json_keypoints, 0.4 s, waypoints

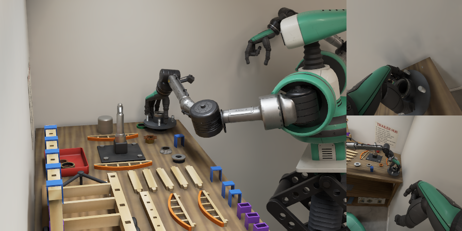R 328 -262 1126, -6 25 -97, 97 25 1, 36, tips 15 11 125, 15 82 126, 7 44 74, -10 40 66, -22 39 59. L 645 -26 908, -1 0 -100, -79 62 1, 72, tips 14 -4 125, 21 -91 125, 4 -90 125, -12 -91 122, -27 -90 109. Base. Camera -154 1719 1541, 37 -88 -31, -92 -40 2
{"right": {"points": [334.9, -291.3, 1242.0, 300.8, -268.8, 1125.7, 355.4, -254.6, 1126.1], "thumb": [15.1, 11.3, 124.7], "index": [14.9, 81.6, 125.6], "middle": [6.5, 43.9, 73.8], "ring": [-9.9, 40.4, 65.8], "little": [-21.6, 39.0, 59.3]}, "left": {"points": [646.0, -25.6, 1028.1, 608.6, 2.7, 908.5, 680.7, -54.0, 907.7], "thumb": [14.5, -3.6, 124.7], "index": [21.0, -90.5, 125.3], "middle": [3.9, -90.2, 125.2], "ring": [-12.5, -91.1, 121.6], "little": [-27.0, -90.2, 108.8]}, "base": [0.0, 0.0, 0.000]}

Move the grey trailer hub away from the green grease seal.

{"right": {"points": [334.3, -291.5, 1242.0, 300.3, -268.0, 1125.8, 355.9, -253.8, 1126.5], "thumb": [15.0, 11.4, 124.7], "index": [14.9, 81.7, 125.6], "middle": [6.5, 43.9, 73.9], "ring": [-10.0, 40.4, 66.0], "little": [-21.3, 39.1, 58.6]}, "left": {"points": [645.7, -24.1, 1026.7, 612.2, 1.1, 906.7, 678.1, -50.5, 906.7], "thumb": [15.5, -6.6, 124.7], "index": [21.0, -85.5, 125.3], "middle": [4.1, -85.3, 125.1], "ring": [-12.5, -86.1, 121.6], "little": [-27.0, -86.2, 108.8]}, "base": [-0.1, -0.2, -0.001]}
